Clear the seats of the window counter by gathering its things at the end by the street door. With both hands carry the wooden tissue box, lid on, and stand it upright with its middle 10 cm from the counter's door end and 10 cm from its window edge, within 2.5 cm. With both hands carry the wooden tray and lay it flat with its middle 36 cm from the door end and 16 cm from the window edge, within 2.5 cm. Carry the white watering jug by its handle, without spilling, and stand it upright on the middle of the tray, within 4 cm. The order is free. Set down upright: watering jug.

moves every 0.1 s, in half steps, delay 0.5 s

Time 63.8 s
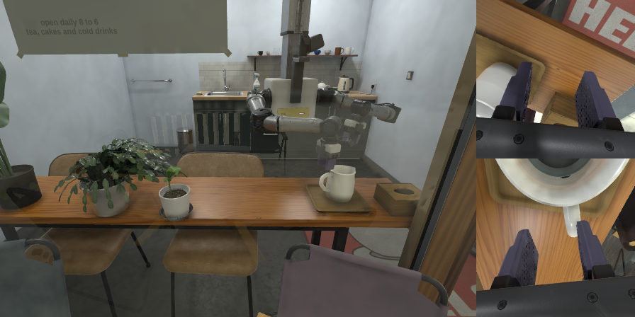C522 R596610494500600500532500405044e531570541 L649604556481597488597521514048e724577606

R496486524
R499494510
hold
hold
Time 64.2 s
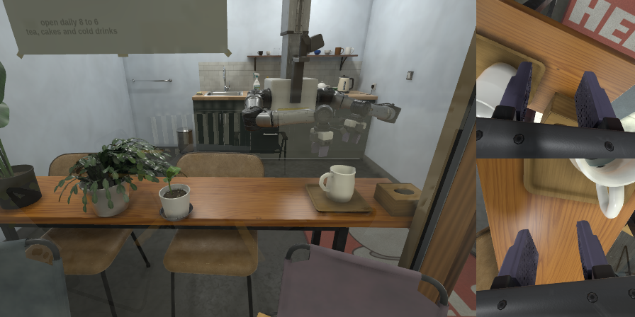C522 R592602509500600499532499405044e519568542 L649604556481597488597521514048e724577606

hold
hold
hold
hold
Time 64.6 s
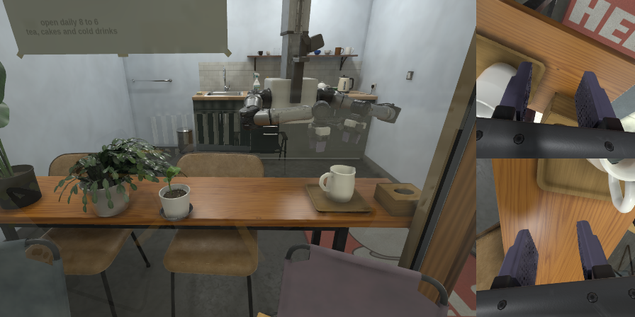C522 R591599513500600500532500405044e516567542 L649604556481597488597521514048e724577606

hold
hold
hold
hold
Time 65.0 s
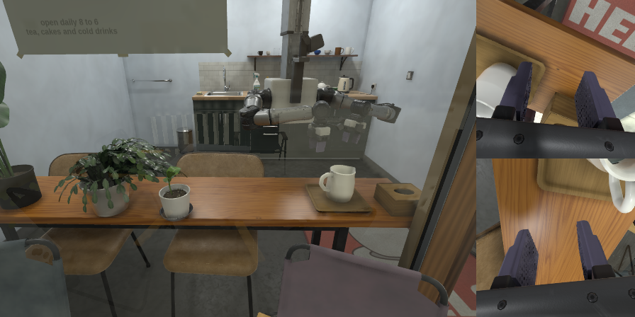C522 R591599513500600500532500405044e516567542 L649604556481597488597521514048e724577605

hold
hold
hold
hold
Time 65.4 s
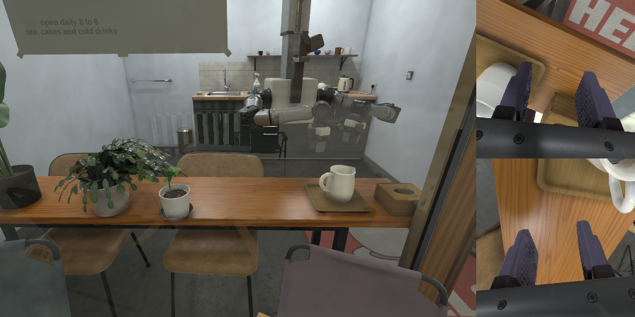C522 R591599513500600500532500405044e516567542 L649604556481597488597521514048e724577605

done
